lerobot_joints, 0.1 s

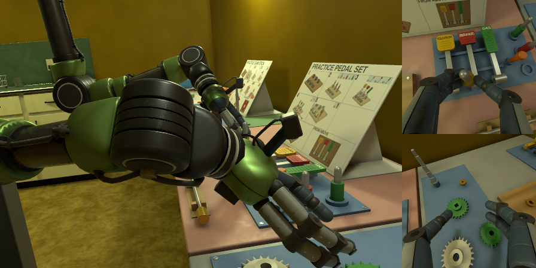R joints 21 -1 100 53 -68 53, 613 -319 114, 75 -14 -65, -18 -98 0, 59, tips 0 -39 145, 12 37 146, -12 37 146. L joints 0 -2 107 43 -81 74, 562 140 110, 55 -5 -84, -11 -99 -1, 14, tips 0 15 143, 12 -14 145, -12 -17 146. Torso joints 643. Base. Camera 492 -644 325, -5 97 -25, 100 3 -8
{"right_j1.pos": 21.3, "right_j2.pos": -0.8, "right_j3.pos": 99.7, "right_j4.pos": 53.1, "right_j5.pos": -68.1, "right_j6.pos": 53.3, "right_grip.pos": 47, "right_thumb_x.pos": 0.0, "right_thumb_y.pos": -38.9, "right_thumb_z.pos": 145.5, "right_index_x.pos": 11.5, "right_index_y.pos": 37.5, "right_index_z.pos": 146.5, "right_middle_x.pos": -11.5, "right_middle_y.pos": 37.5, "right_middle_z.pos": 146.4, "left_j1.pos": 0.1, "left_j2.pos": -1.9, "left_j3.pos": 107.4, "left_j4.pos": 43.3, "left_j5.pos": -80.6, "left_j6.pos": 73.7, "left_grip.pos": 11, "left_thumb_x.pos": 0.0, "left_thumb_y.pos": 15.3, "left_thumb_z.pos": 143.0, "left_index_x.pos": 11.5, "left_index_y.pos": -13.6, "left_index_z.pos": 144.9, "left_middle_x.pos": -11.5, "left_middle_y.pos": -17.2, "left_middle_z.pos": 146.5, "t1.pos": 643.1, "forward.pos": 0.0, "left.pos": 0.0, "turn_left.pos": 0.0}

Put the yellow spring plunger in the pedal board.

{"right_j1.pos": 21.2, "right_j2.pos": -0.8, "right_j3.pos": 99.6, "right_j4.pos": 53.0, "right_j5.pos": -68.0, "right_j6.pos": 53.3, "right_grip.pos": 47, "right_thumb_x.pos": 0.0, "right_thumb_y.pos": -38.6, "right_thumb_z.pos": 144.9, "right_index_x.pos": 11.5, "right_index_y.pos": 38.2, "right_index_z.pos": 146.4, "right_middle_x.pos": -11.5, "right_middle_y.pos": 38.2, "right_middle_z.pos": 146.4, "left_j1.pos": 7.8, "left_j2.pos": -3.9, "left_j3.pos": 110.0, "left_j4.pos": 42.1, "left_j5.pos": -81.2, "left_j6.pos": 75.0, "left_grip.pos": 0, "left_thumb_x.pos": 0.0, "left_thumb_y.pos": -5.0, "left_thumb_z.pos": 133.2, "left_index_x.pos": 11.5, "left_index_y.pos": 2.2, "left_index_z.pos": 138.0, "left_middle_x.pos": -11.5, "left_middle_y.pos": 4.8, "left_middle_z.pos": 136.4, "t1.pos": 643.1, "forward.pos": 0.0, "left.pos": 0.0, "turn_left.pos": 0.0}
